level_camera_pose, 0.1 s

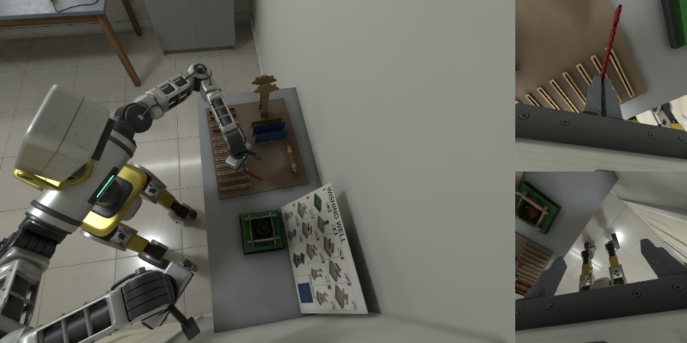R -156 674 -18, 0 100 -1, -50 0 -86, 110. L -22 997 447, 13 99 -8, -51 0 -86, 3. Base. Camera 1123, 4 92 40, 100 -4 0
R461669246500600499450500414110 L495749362513599492449500414003 B500500500

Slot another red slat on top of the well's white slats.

L500748352512599490435500424000
